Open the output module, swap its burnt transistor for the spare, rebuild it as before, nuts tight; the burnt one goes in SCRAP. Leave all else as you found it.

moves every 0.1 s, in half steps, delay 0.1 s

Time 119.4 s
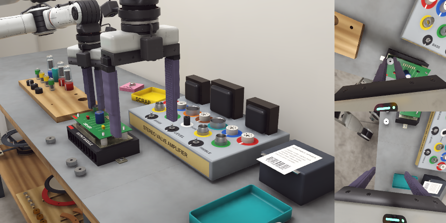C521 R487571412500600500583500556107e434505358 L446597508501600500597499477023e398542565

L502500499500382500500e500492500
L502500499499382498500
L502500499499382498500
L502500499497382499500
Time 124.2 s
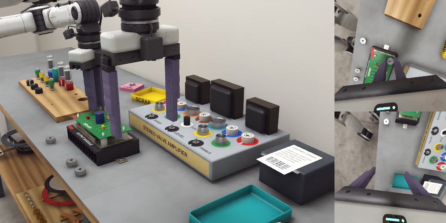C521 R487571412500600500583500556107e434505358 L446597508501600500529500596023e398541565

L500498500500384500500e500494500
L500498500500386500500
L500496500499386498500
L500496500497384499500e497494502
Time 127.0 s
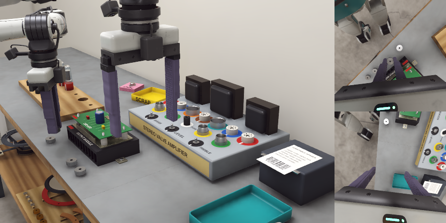C521 R487571412500600500583500556107e434505358 L422607483501600500522500597023e408546556

L500556500500558500500e495528503
L500536500500520500511
L500518500
hold
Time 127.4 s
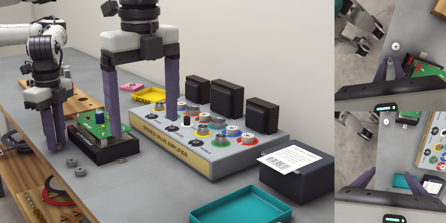C521 R487571412500600500583500556107e434505358 L422615483500600500547500588023e407551557

hold
L500502500500500500500
L500500500
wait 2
R481508541 L500456500
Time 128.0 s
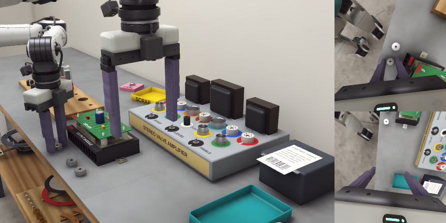C521 R487571412500600500583500556107e434505358 L422616483500600500547500588034e407551557

R461514581 L500412500
R453516598 L499396503
R455518597 L497402507500496500500
R455518597e508490561 L489414531500480500500
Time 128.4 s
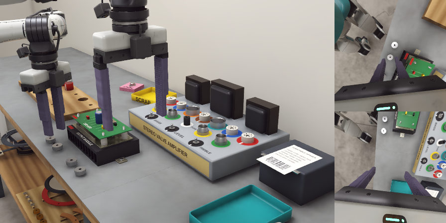C521 R479574428500600499583501556107e437504369 L422598483501600500547500588034e408541556

R455518594e504490566 L477430562500464500497
R455516597 L469452586500452500500
R455516597 L466468597501444502500
R456516596 L466472599501440502500
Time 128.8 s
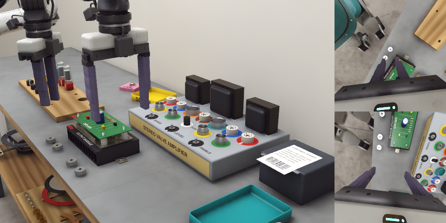C521 R469578449500600499583501556107e438503384 L417585497502600499519500598034e391536569

R455516594 L464474601501438502500
R455516594 L464474601501440502500
R455518594e484506581 L465474602501440502492
R457518593 L467474601501440502500
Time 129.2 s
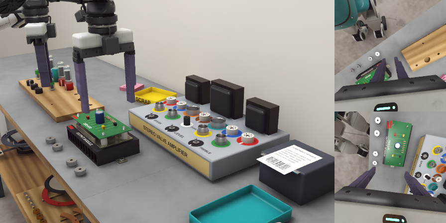C521 R460581470499600499583501556107e436505402 L409579519501600500473501596025e365537578

R460520587 L467476594500444500500
R471534563 L480486558500466500500
R483542537 L493496519501488502500
R493530516
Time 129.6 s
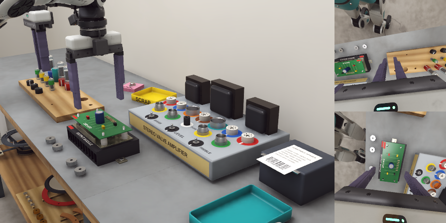C521 R452587486500600499583501556107e433510415 L403575535501600499443502582025e351539580

hold
R500500500502500499500
hold
hold
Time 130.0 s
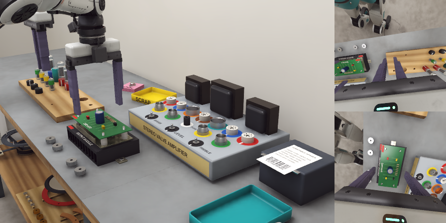C521 R451590487500600500583500556107e434510416 L404575535500600500443501582025e352539580

R500524500
R500548500
R500556500500498500500
R500550500
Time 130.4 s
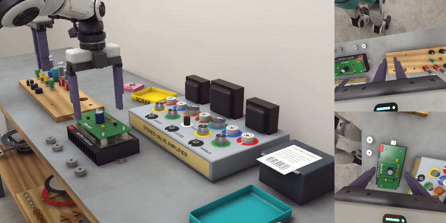C521 R452596487500600500583500556107e435514416 L404575535500600500444501583025e352539580

R500542500
R500534500
R500520500
hold
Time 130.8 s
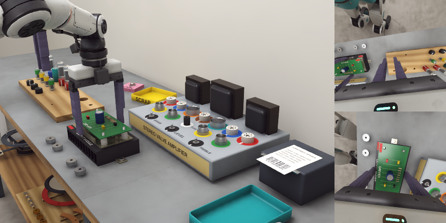C521 R452605487500600500582500557107e436517417 L404575535500600500444501583025e352539580

R500500500
R500500500500500500460
R500500500500500500460
R500500500500500500460
hold
R500500500500500500460
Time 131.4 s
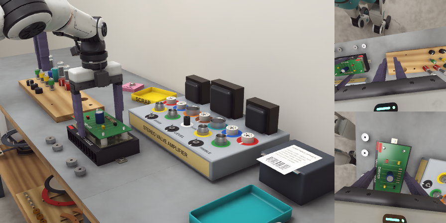C521 R452605487500600500582500557091e436517417 L404575535500600500444501583025e352539580

R500500500500500500490
R500500500500500500490
R500500500500500500490
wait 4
R500486500
R500472500
R501460502
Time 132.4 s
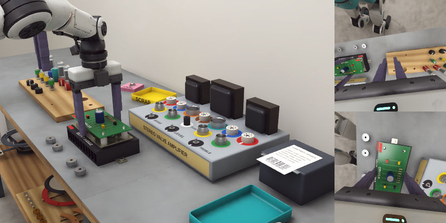C521 R452603487500600500582500557091e436516416 L404575535500600500444501583025e352539580

R500456500
R500460500e490476499
R502460499
R506452487
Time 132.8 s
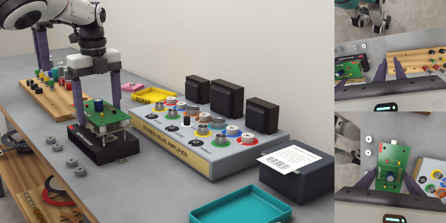C521 R452595487500600500582500557091e434512416 L404575535500600500444501583025e352539580

R510440475 L500500500
R513436468
R516436466
R519442459
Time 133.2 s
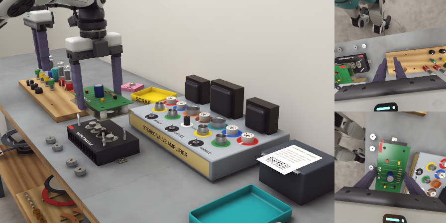C521 R455582481500600500582500557091e434506409 L404575535500600500444501583025e352539580

R521450451 L504502495
R528464442 L534510472
R531478436 L565520445
R535490431e506488442 L581526433e608486484
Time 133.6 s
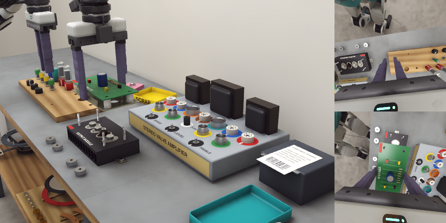C521 R460574469500600500582500557091e436502398 L411577529500600500444500583025e362538579

R534494429 L582526432e607486475
R531494429 L581524433
R533496428 L580524431
R535498428 L580524431
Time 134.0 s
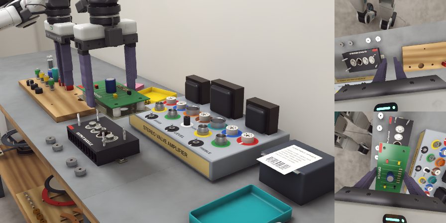C521 R467574453500600500582500557091e437501384 L428583514499600500444500583025e385536572

R534498429 L581526433
R532498430e499500449 L581526433
R534496429e495500451 L581524433
R534496429e496506453 L582524432501500497500
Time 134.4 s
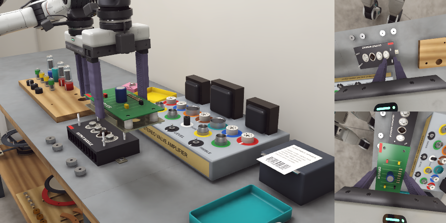C521 R475574438500600500582500557091e437502373 L446588499499600500444500583025e404537559

R532496430e495508454 L577524438
R532496430e494508457 L547514461
R530496434e494508461 L516504488
R518496461e495504477
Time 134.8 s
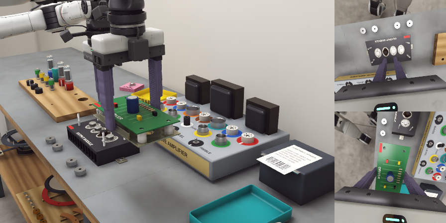C521 R482574422500600500582500557091e436505363 L456592490500600501444499583025e413538550

R506496487
hold
hold
hold
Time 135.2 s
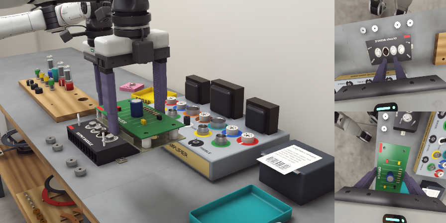C521 R483574421500600500582500557091e435505362 L456591490500600500444500583025e413538550

hold
L493518481
L487536464
L488544465
L493542478498500501500
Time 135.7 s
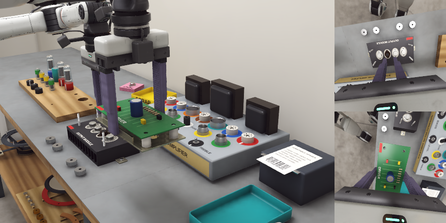C521 R483574421500600500582500557091e435505362 L455597486500600500444500583025e415541548

L496536490
L498526497
L498522501
L501520502
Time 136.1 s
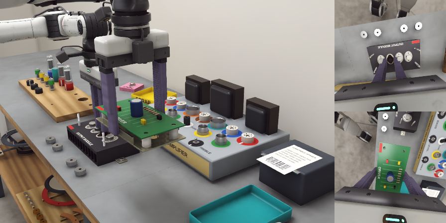C521 R483574421500600500582500557091e435505362 L454604484500600500444500583025e415544548

L500512500
hold
hold
L500500500500500500475
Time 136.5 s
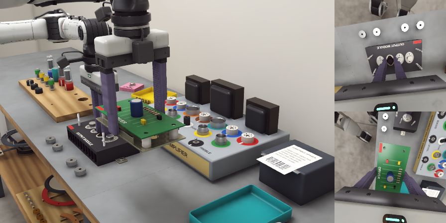C521 R483574421500600500582500557091e435505362 L454606484500600500444500583025e415545548

hold
hold
hold
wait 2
L498488501
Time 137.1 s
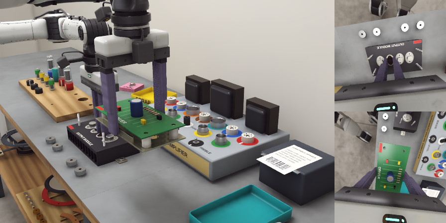C521 R483574421500600500582500557091e435505362 L454606484500600500444500583018e415545548

L498472501e502480499
L500440500e502466496
L502418503e503456493
L508420528502502499500
